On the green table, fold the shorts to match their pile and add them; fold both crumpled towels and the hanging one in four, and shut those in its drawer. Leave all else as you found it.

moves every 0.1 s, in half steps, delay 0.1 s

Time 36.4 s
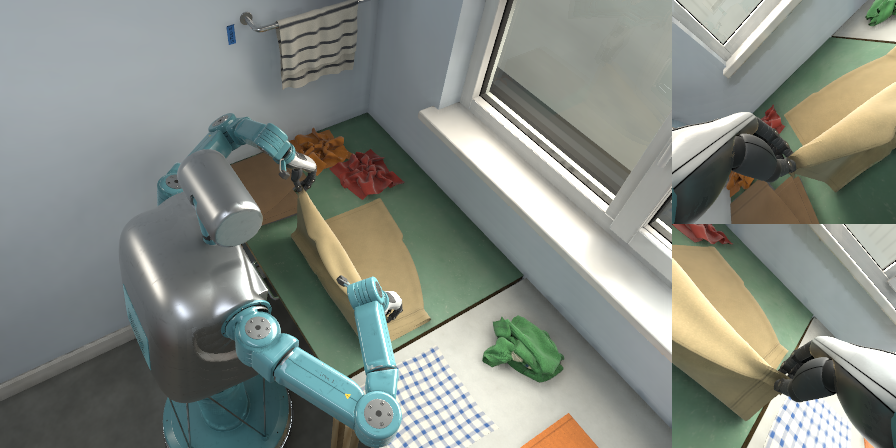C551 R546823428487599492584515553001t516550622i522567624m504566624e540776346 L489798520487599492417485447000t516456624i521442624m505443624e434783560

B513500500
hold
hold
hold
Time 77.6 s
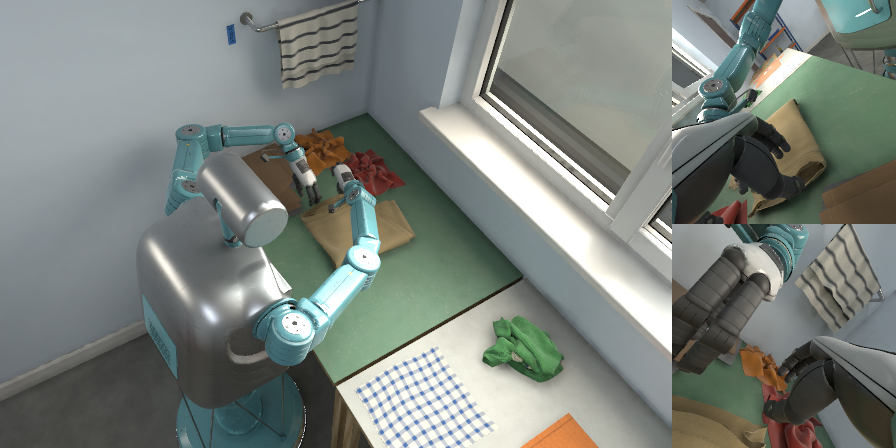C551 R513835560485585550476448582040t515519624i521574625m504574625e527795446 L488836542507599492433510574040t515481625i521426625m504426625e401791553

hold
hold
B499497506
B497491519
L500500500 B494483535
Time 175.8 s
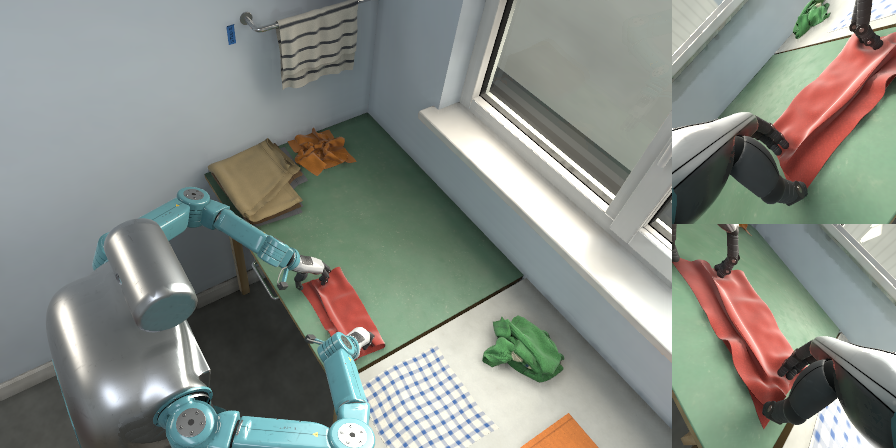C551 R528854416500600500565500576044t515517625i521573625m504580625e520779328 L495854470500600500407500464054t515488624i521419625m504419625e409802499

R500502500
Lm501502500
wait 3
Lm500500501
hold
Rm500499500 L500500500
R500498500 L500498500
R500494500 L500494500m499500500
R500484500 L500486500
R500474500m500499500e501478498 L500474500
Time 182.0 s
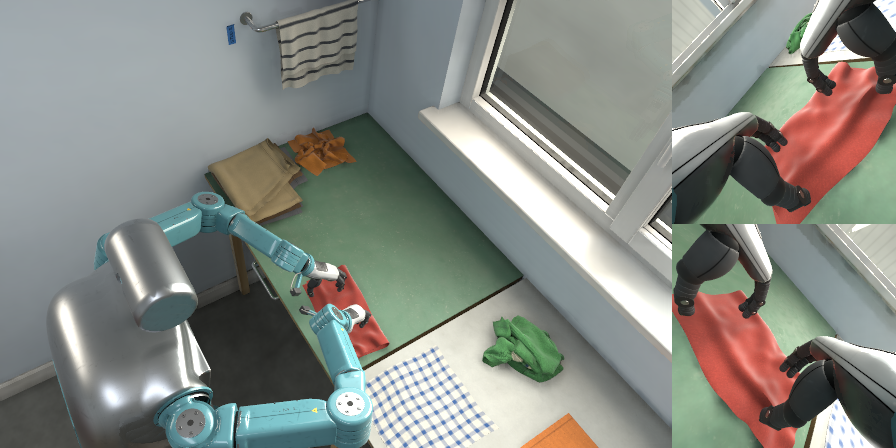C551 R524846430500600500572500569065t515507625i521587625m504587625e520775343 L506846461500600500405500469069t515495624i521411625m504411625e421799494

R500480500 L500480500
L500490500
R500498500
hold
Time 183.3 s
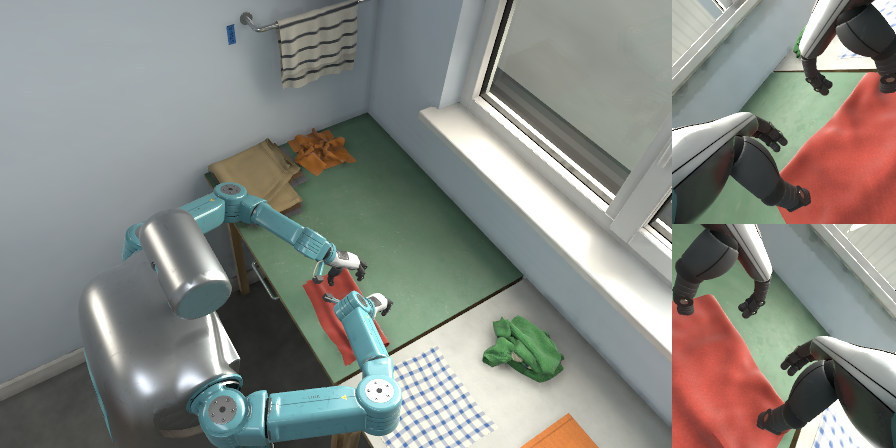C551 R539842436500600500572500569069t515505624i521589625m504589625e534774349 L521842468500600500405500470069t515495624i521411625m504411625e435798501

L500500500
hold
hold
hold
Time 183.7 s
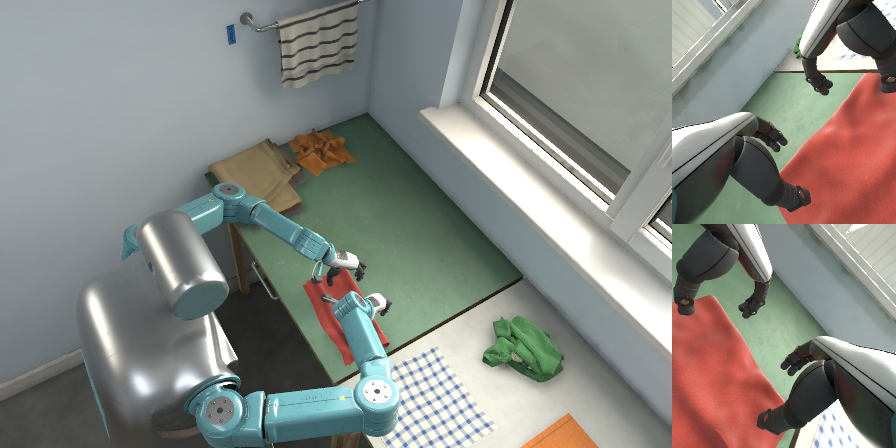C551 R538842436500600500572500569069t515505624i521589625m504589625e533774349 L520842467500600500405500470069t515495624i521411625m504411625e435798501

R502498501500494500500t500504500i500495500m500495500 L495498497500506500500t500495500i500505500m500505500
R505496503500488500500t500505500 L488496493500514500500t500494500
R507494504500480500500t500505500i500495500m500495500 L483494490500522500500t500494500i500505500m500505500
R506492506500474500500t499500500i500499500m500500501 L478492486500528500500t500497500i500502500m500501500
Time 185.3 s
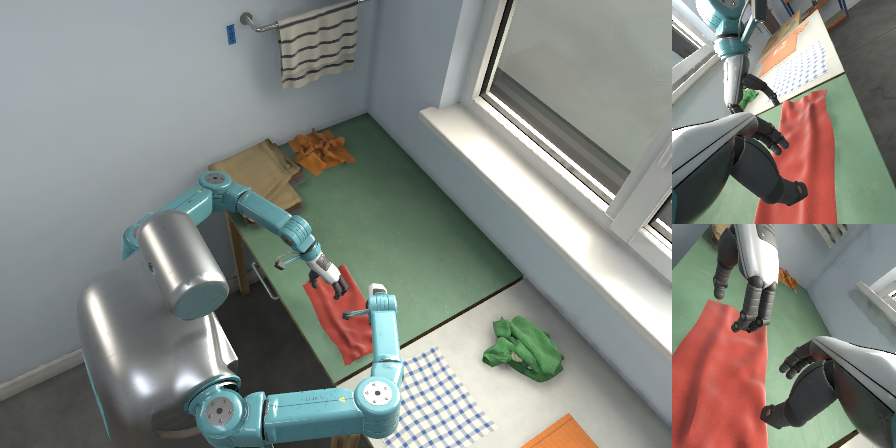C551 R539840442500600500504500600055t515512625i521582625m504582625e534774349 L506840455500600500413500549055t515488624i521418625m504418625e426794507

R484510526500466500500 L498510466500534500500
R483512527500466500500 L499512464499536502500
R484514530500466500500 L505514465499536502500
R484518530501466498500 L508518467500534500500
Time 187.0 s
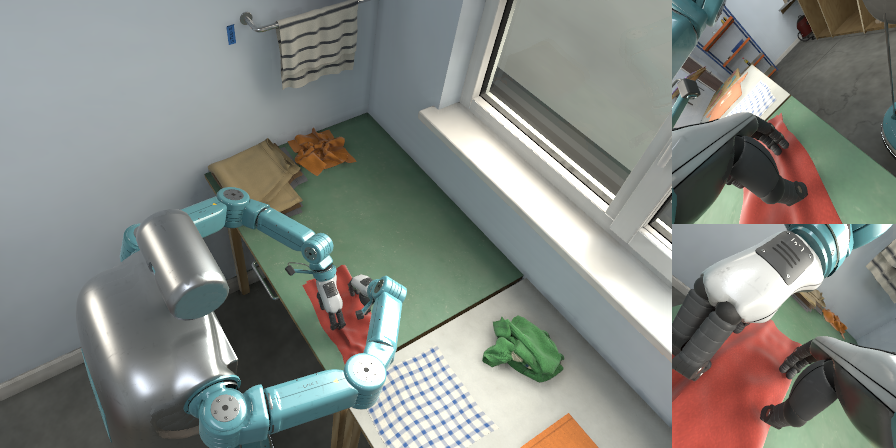C551 R531851454500600500454500589055t515512625i521582625m504582625e527788367 L509851441500600500450500587055t515488624i521418625m504418625e437800498

R498516499 L502516501
R500512500 L502512501
R500508500 L500508500
L500504500
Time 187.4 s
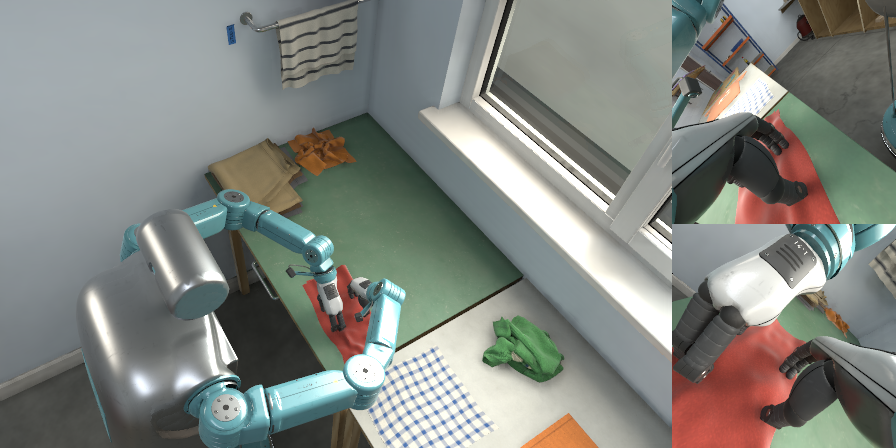C551 R531854454500600500454500589055t515512625i521582625m504582625e527790367 L509854442500600500451500587055t515488624i521418625m504418625e437802497

hold
R500504500 L502504501500500500500
Rm500501500
Lm501499501
Rt500505500i500495500m500495500 Lt500495500i500505500m500504500
hold
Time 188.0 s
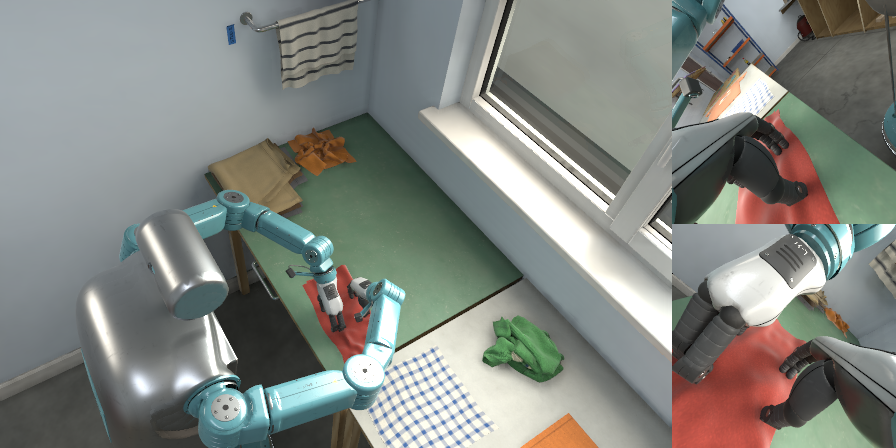C551 R531854454500600500454500589054t515512624i521581625m504581625e527790367 L510854442500600500451500587054t515488624i521419625m504419625e437802497

Ri500495500 Lt500495500i500505500m500505500
Rt500504500i500495500m500495500 Lt500496500i500505500m500504500
Rt500504500i500495500 Lt500496500i500505500m500504500
Rt500504500i500495500m500495500 Lt500496500i500505500m500504500
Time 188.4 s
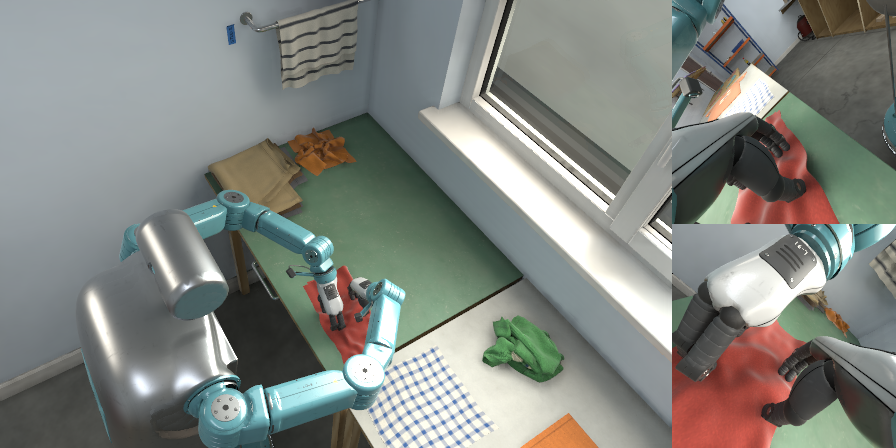C551 R531854454500600500454500589044t515516625i521574625m504574625e527790367 L510854442500600500451500587044t515483624i521425625m504424625e437802497

Rt500505500i500495500m500496500 Lt500496500i500505500m500504500
Rt500505500i500495500m500496500 Lt500496500i500505500m500504500
Rt500505500i500495500m500496500 Lt500496500i500505500m500504500
Rt500506500i500495500m500496500 Lt500496500i500505500m500504500
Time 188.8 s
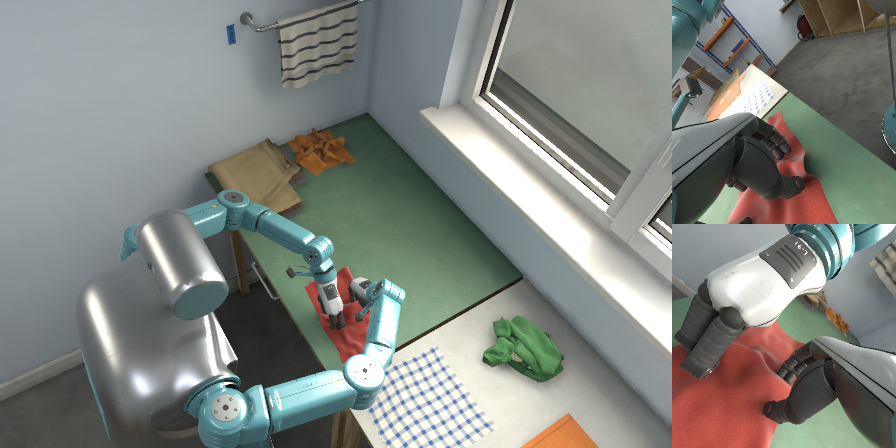C551 R531854454500600500454500589035t515519625i521569625m504569625e527790368 L510854442500600500451500587035t515480624i521430625m504429625e437802497

Rt500506500i500495500m500496500 Lt500495500i500505500m500504500
Rt500506500i500495500m500496500 Lt500495500i500505500m500504500
Rt500507499i500495500m500496500 Lt500495500i500505500m500504500
Rt500507499i500494500m500496500 Lt500495500i500505500m500504500
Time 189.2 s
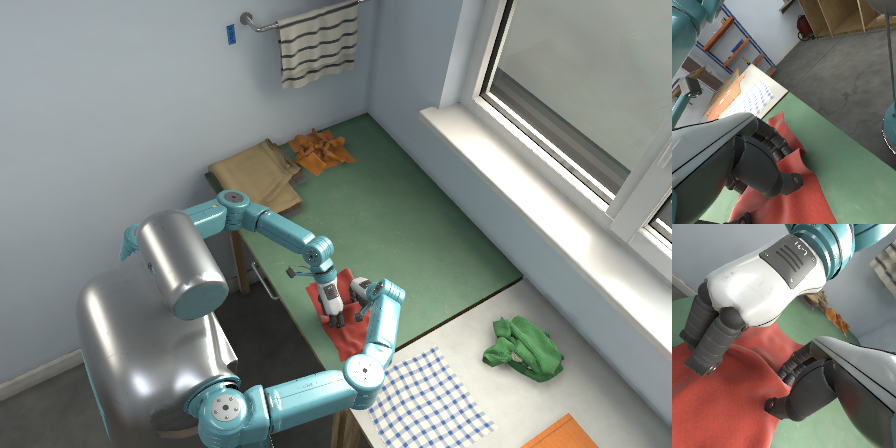C551 R531854454500600500454500589025t515524625i521563626m504564625e527790368 L510854442500600500450500587025t515475625i521436625m504434625e437802497

Rt500506500i500494500m500496501 Lt500495500i500505500m500504500
Rt500505500i500494500m500496500 Lt500495500i500506500m500504500
Rt500505500i500493500m500495500 Lt500495500i500506500m500504501
Rt500506500i500493500m500494500 Lt500494500i500506500m500504501
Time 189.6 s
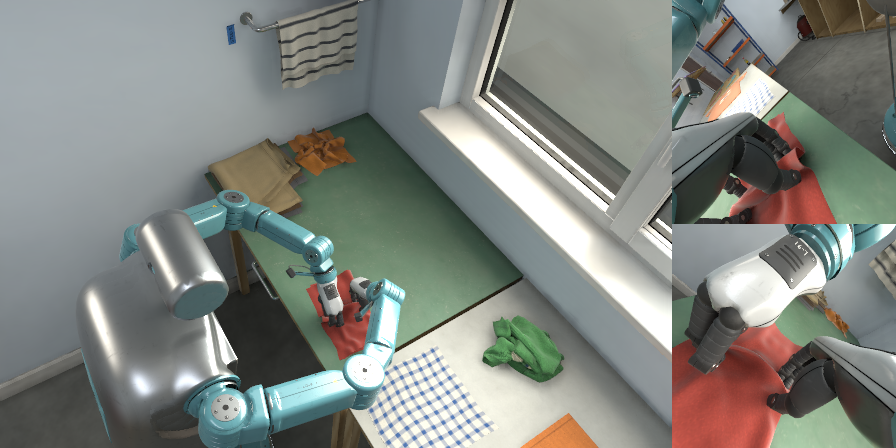C551 R531854454500600500454500589014t515530625i521558626m504559625e527790368 L510854442500600500450500587015t515470625i521441626m504439625e437802497

Rt500506500i500492499m500495500 Lt500494500i500507500m500505500
Rt500506500i500492498m500495500 Lt500494500i500507500m500506500
Rt500506500i500493498m500494500 Lt500494500i500507499m500506500
Lt500494500i500507498m500506500
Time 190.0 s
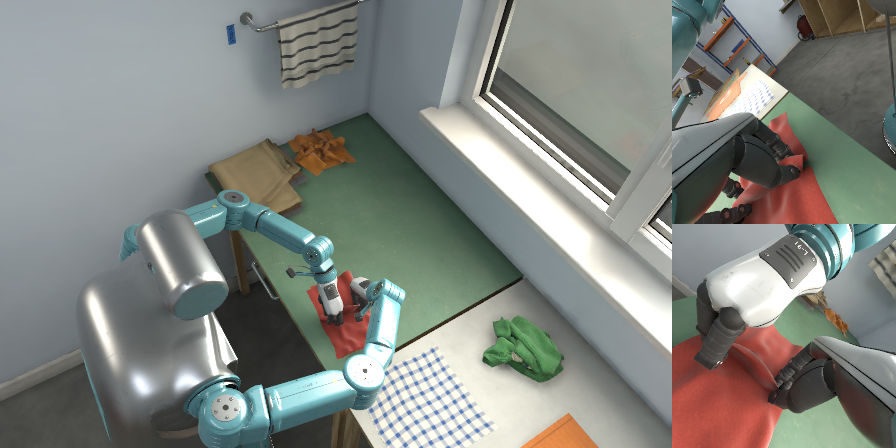C551 R531854454500600500454499589005t515534625i521552626m504554626e527790367 L510854442500600500451500587004t515465625i521448626m504445626e437802497

Rt500503499i500498499m500493499 Lt501492499m500506499
Rt500508497i500495498m500497498 Lt501497499m500507499
Rt501515496i499491497m500495497 Lt501493498i499502499m500503499
Rt502520494i499487496m500495497 Lt501487496i499506498m500503498
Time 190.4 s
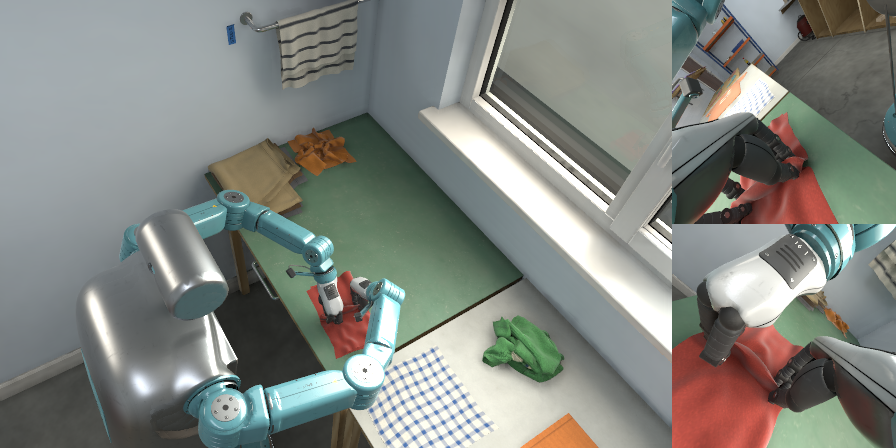C551 R531854454500600500454500589002t515535625i522552626m504551626e527790367 L510854441500600500451500587001t514465626i521450626m504449626e437802497

Rt502521493i498486495m500494497 Lt502481494i499510496m501504497
R501506498m501494497 Lt503478493i499513495m501506497
hold
hold
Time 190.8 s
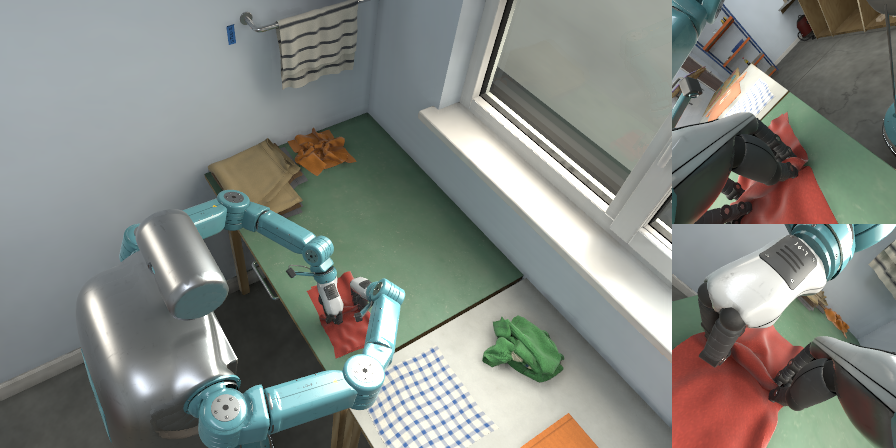C551 R531854454500600500454500589000t515536625i521551626m504551625e527790367 L510854442500600500451500587000t514463626i524451625m504448626e437802497

Lt503478492
Lm500507496
hold
hold
hold
Lm501507497
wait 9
R501496498 L497496501
R501484498 L497484501
R501470498 L500468500e503478507
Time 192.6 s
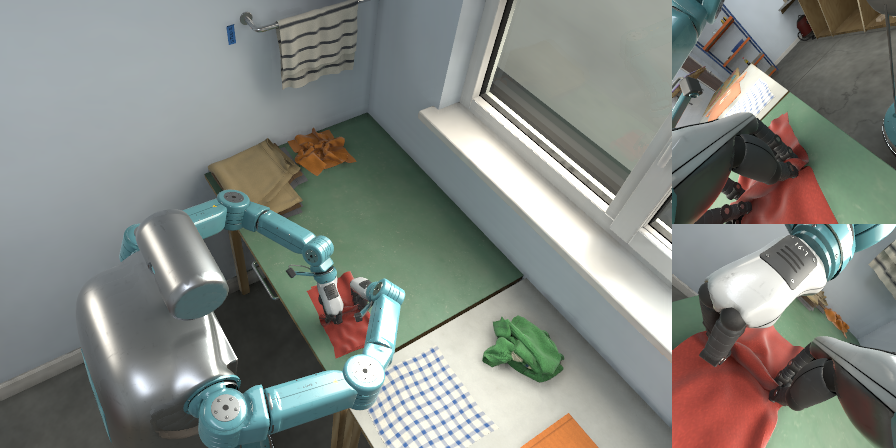C551 R531853454500600500454500589000t515536625i521551626m505550625e527789367 L509853442500600500451500587000t514463626i524451625m505448626e437801498

R501460498 L501458498e505474508
R501454498 L499454497e505476508
R503452499 L501454498e506478506
R501452498 L501452498e507476504
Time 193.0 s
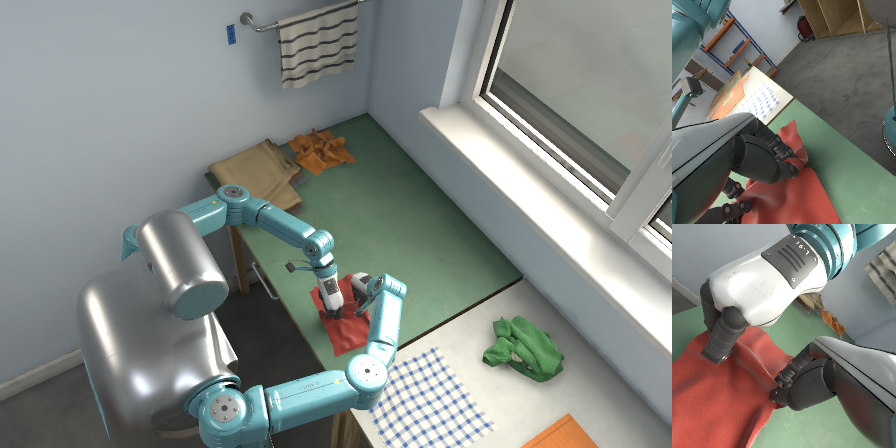C551 R531844454500600500454500589000t515536625i521551626m505550625e529784365 L510844441500600500450500587000t514463626i524451625m505448626e438796499

R502454497 L500454496e506476501
R504454493500498500500 L502454492
R505454489 L505454489
R508454484 L509454482
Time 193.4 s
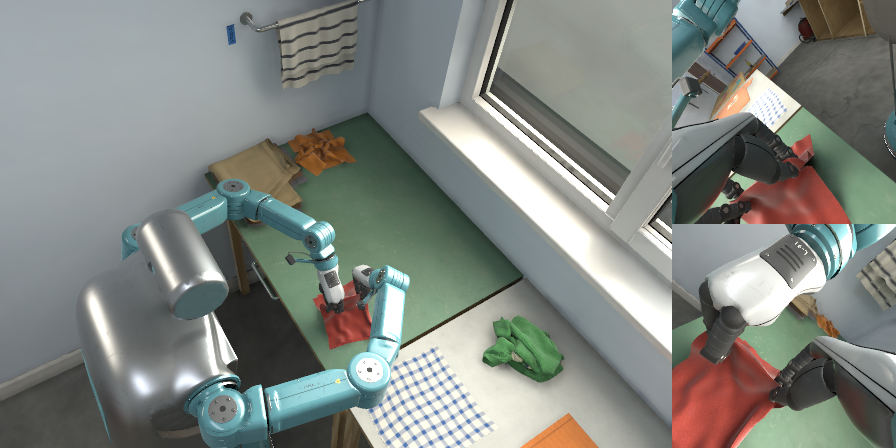C551 R532834453500600500453500588000t515536625i521551626m505550625e530779363 L510834440500600500450500587000t514463626i524451625m505448626e440791499

R509454477500498500500 L510454476
R512456472 L512454470
R514456469500498500500e508472472 L514456466500498500500
R515462467500498500500 L516462466
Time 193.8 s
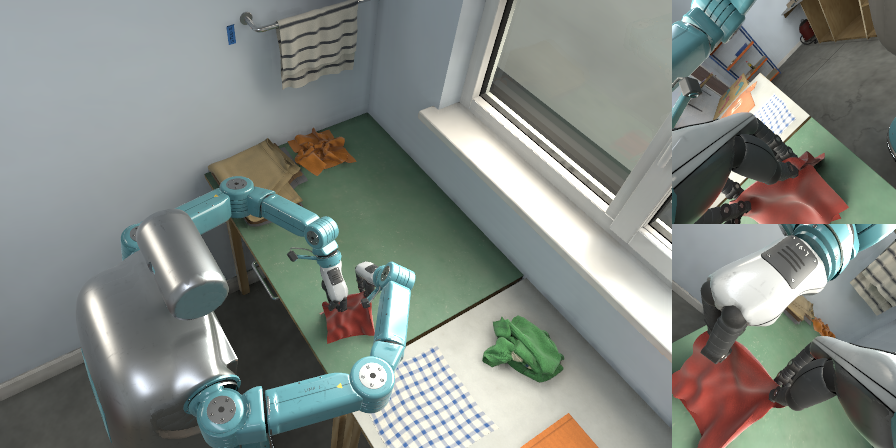C551 R534825448500600500453500588000t515536625i521551626m505550625e532774358 L512825435500600500450500587000t514463626i524451625m505448626e445786496

R515468464 L518468464500498500500
R518478464500498500500 L516476463
R518484464 L518484464
R518490464499498502500 L519490462500498500500
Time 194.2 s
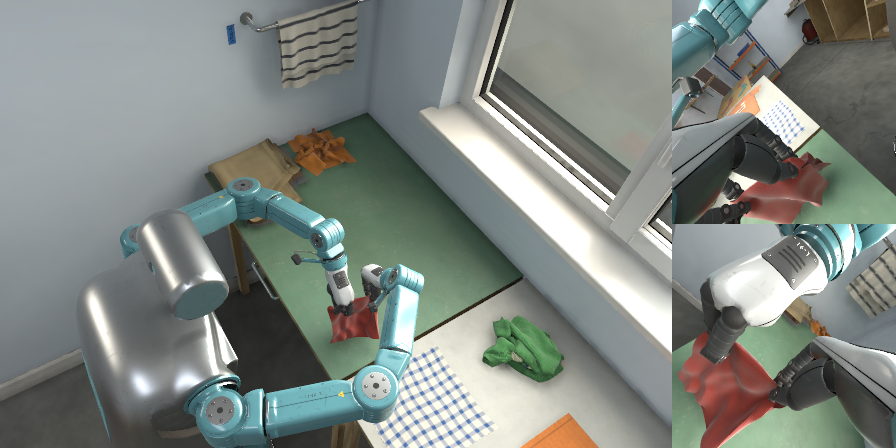C551 R537818440500600501451500587000t515536625i521551626m505550625e533771351 L516818427500600500449500586000t514463626i524451625m505448626e451783491

R520490463 L520492460e524486472
R522492460498498499500 L521492459
R523494458 L523492458499498497500
R523496458500498500500 L524494456
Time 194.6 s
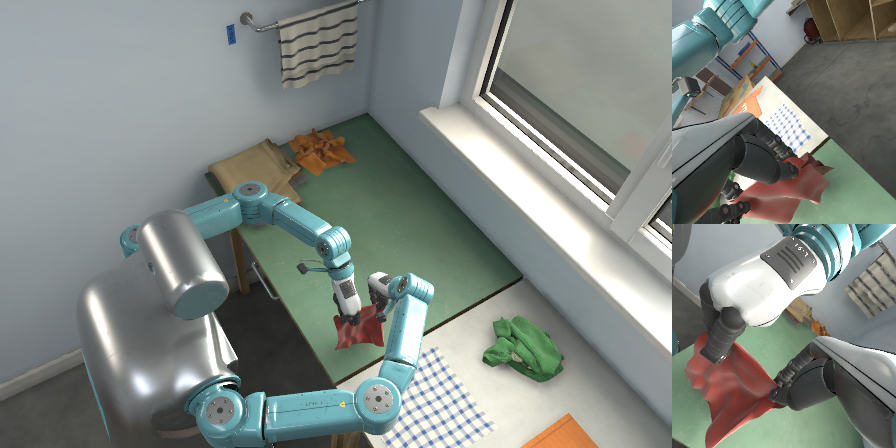C551 R542816432500600500450500587000t515536625i521551626m505550625e534771345 L521817419499600500448500586000t514463626i524451625m505448626e457781484

R522498460e500496469 L522496460
R518498467 L518498467
R514498478 L513498475
R507500488 L507500488500498500500
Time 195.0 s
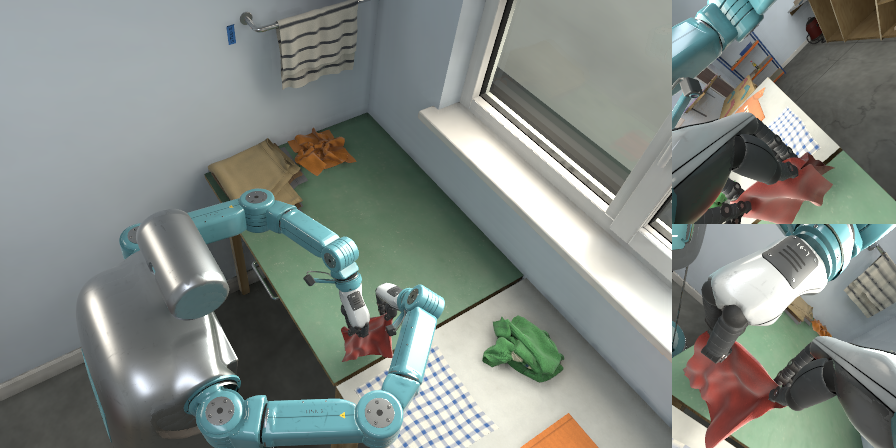C551 R546816424500600500450500586000t515536625i521551626m505550625e534771340 L525816411500600500448500585000t514463626i524451625m505448626e461780477

hold
R500500500500498500500
hold
hold
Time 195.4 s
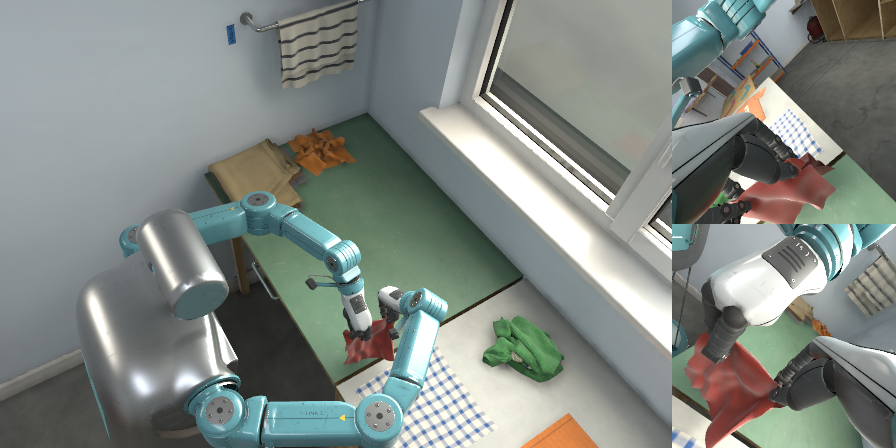C551 R547816424500600501449500586000t515536625i521551626m505550625e534771339 L526816410500600500447500585000t514463626i524451625m505448626e461780477

R500502500
hold
hold
hold
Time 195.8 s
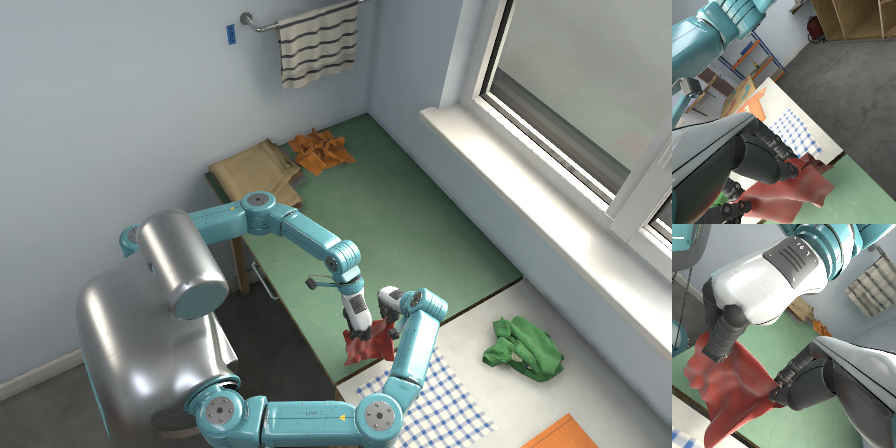C551 R547816424500600500449500586000t515536625i521551626m505550625e534771339 L526816410500600500447500585000t514463626i524451625m505448626e461780477

hold
hold
hold
hold
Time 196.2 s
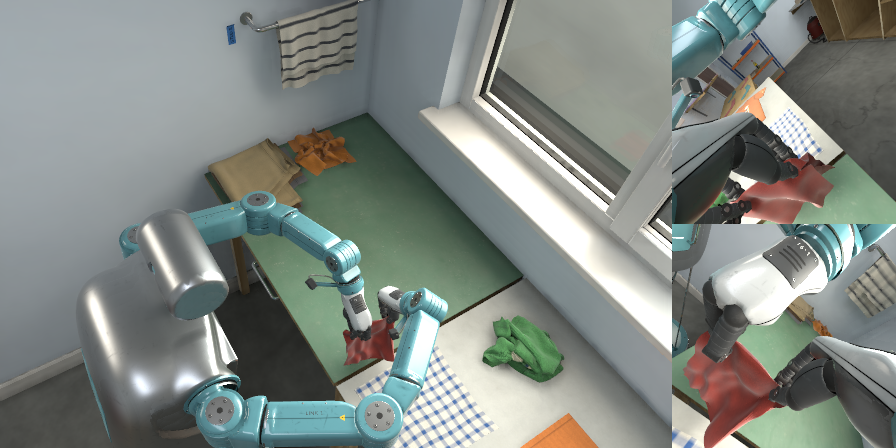C551 R547816424500600500449500586000t515536625i521551626m505550625e534771339 L526816410500600500447500585000t514463626i524451625m505448626e461780477

hold
hold
hold
hold
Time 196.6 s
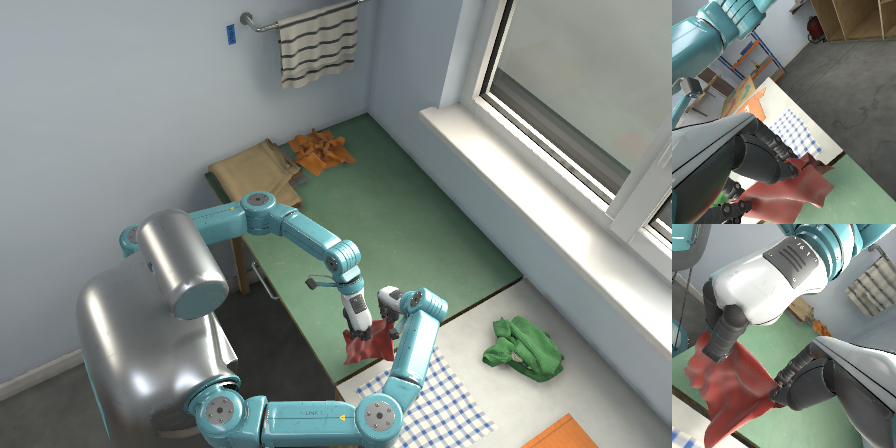C551 R547816424500600500449500586000t515536625i521551626m505550625e534771339 L526816410500600500447500585000t514463626i524451625m505448626e461780477

hold
R500508500 L498508499
R499518502 L497518501500498500500
R498528503 L496528502500496500500
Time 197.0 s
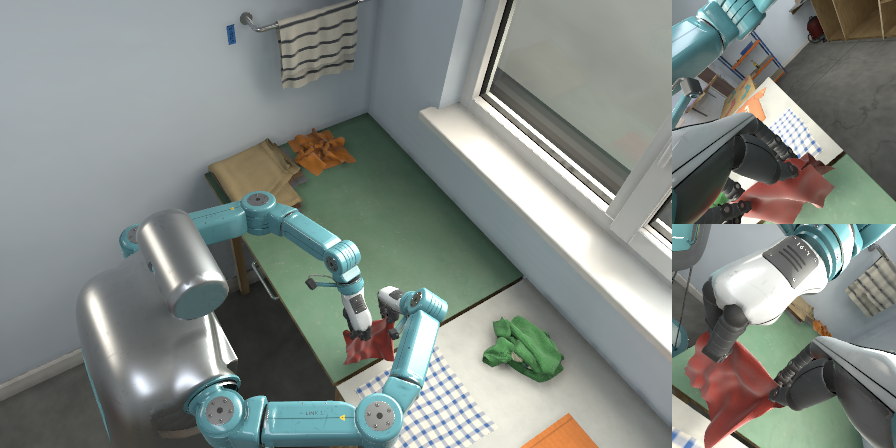C551 R547817424500600500449500586000t515536625i521551626m505550625e534772339 L526817410500600500447500585000t514463626i524451625m505448626e461781477

R496530507500498500500 L492532505500496500500
R493530512498498499500 L489530510498498499500
R487526518 L486524515497498498500
R483522525497500498500 L480522525495500497500
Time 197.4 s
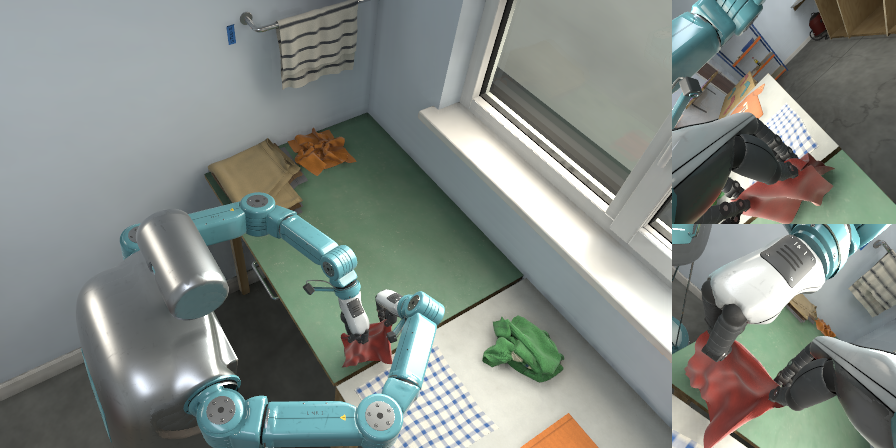C551 R545823425500600500448500586000t515536625i521551626m505550625e534775341 L524823412501600499445501584000t514463626i524451625m505448626e458785481

R478518531495500497500 L476520532491500495500
R478518536493500496500e500494535 L476518535490500494500e462522547
R478518536493500496500 L476518535490500494500
R480520532493500496500 L477520533490500494500
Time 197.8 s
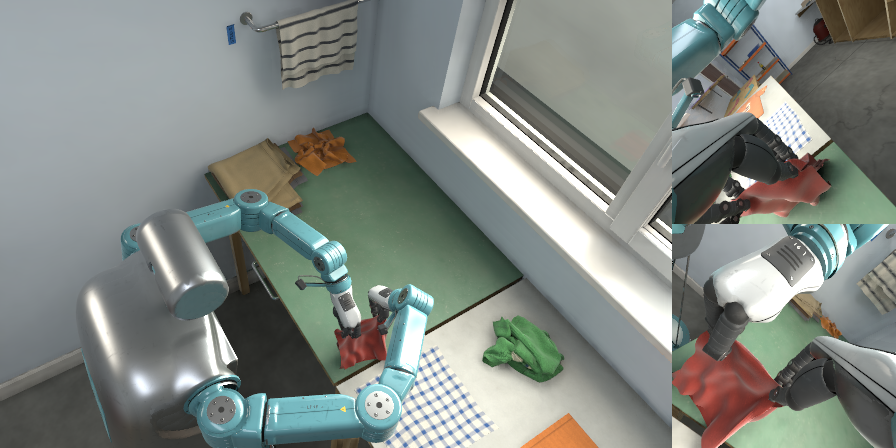C551 R541827432502600496448505586000t515536625i521551626m505550625e534774348 L519827418505600493445508583000t514463625i524451625m505448626e451790490

R480524528495500497500 L479522530490500494500
R480524528495500497500 L480526528490500494500
R482526529496500495500 L482526529490500494500
R482526529493500496500 L482526529490500494500
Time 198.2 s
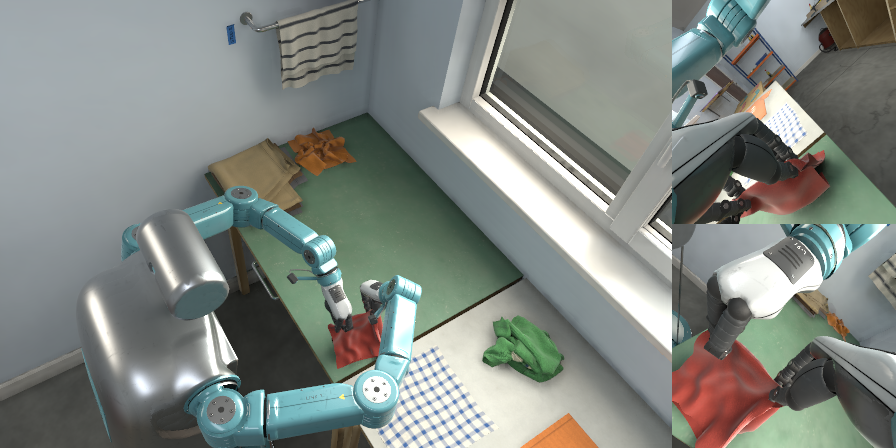C551 R537832438505599491449510585000t516536625i521551626m505550625e532776355 L515832424510599486446517582000t514463625i524451625m505448626e442796496

R483528527493500496500 L480528528490500494500
R480526528493500496500 L480528528490500494500
R482526529493500496500 L480526528490500494500
R482526529495500497500e488500539 L480526528490502494500
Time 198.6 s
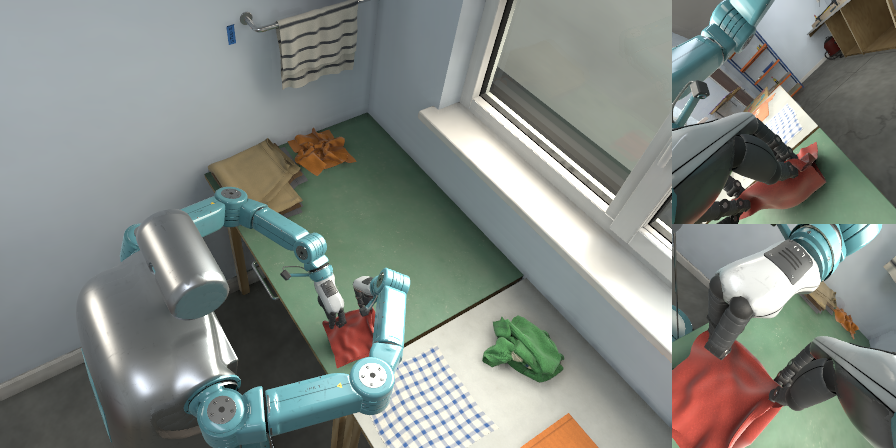C551 R533838444508599486449516585000t515536625i521551626m505550625e530777363 L511838430514597479446526580000t514463625i524451625m505448626e433803500

R483526527496500495500 L480528528490500494500
R483524527494500494500 L481528531488500493500
R480526528493500496500 L479526530488500493500
R482526529493500496500 L481526531488500493500
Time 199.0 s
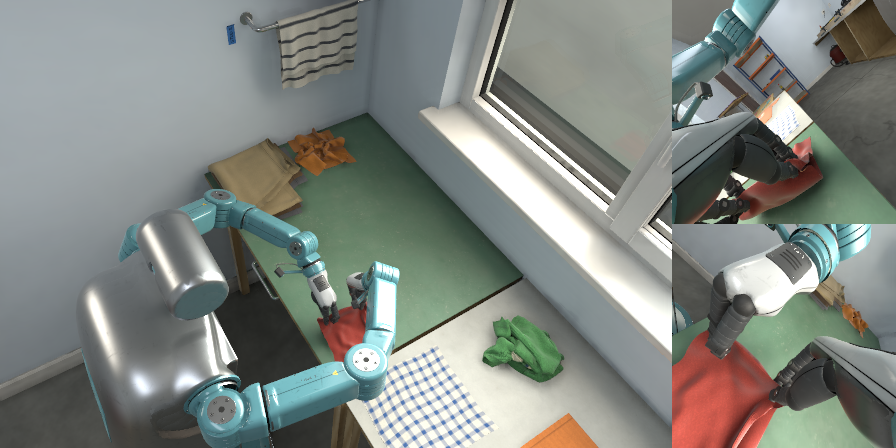C551 R529843449511598482450521584000t516536625i521551626m505550625e527778371 L507843436519594471448535578000t514463625i524451625m505448626e423808502

R482524529493500496500 L480526528488500493500
R482524526493500496500 L482524526490500494500
R483522525493500496500 L483522525490500494500
R488518519495500497500 L486518519491500495500
